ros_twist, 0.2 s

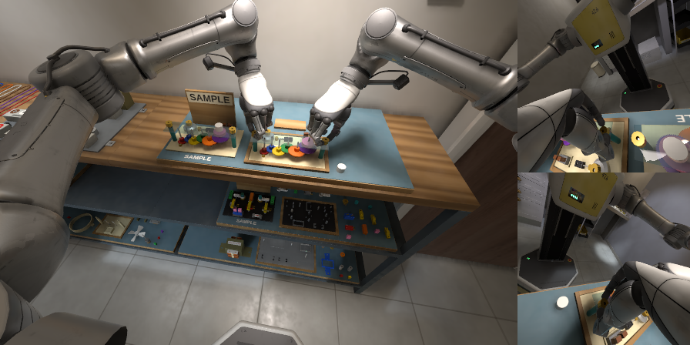R 598 -88 943, 0 1 -100, -68 73 1, 7, tips 17 33 122, 18 65 124, 7 47 80, -11 43 72. L 599 100 947, 0 -2 -100, 83 56 -1, 6, tips 17 -36 122, 18 -69 123, 7 -47 71, -11 -45 63. Base. Camera 137 13 1302, 67 11 -74, 16 -99 0

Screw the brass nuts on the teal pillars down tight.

right_twist: {linear: {x: -0.002, y: 0.005, z: 0.002}, angular: {x: -0.01, y: -0.01, z: -1.41}}
right_gripper: {position: 0.000}
right_thumb: {thumb_x: 0.004, thumb_y: 0.032, thumb_z: -0.010}
right_index: {index_x: 0.004, index_y: -0.011, index_z: -0.010}
right_middle: {middle_x: 0.000, middle_y: -0.001, middle_z: -0.014}
right_ring: {ring_x: 0.000, ring_y: 0.000, ring_z: -0.011}
left_twist: {linear: {x: -0.003, y: 0.004, z: 0.001}, angular: {x: 0.01, y: 0.01, z: -0.01}}
left_gripper: {position: 0.007}
left_thumb: {thumb_x: -0.002, thumb_y: 0.012, thumb_z: -0.001}
left_index: {index_x: 0.000, index_y: -0.009, index_z: 0.000}
left_middle: {middle_x: 0.000, middle_y: 0.000, middle_z: 0.000}
left_ring: {ring_x: 0.000, ring_y: 0.000, ring_z: 0.000}
cmd_vel: {linear: {x: 0.000, y: 0.000}, angular: {z: 0.00}}
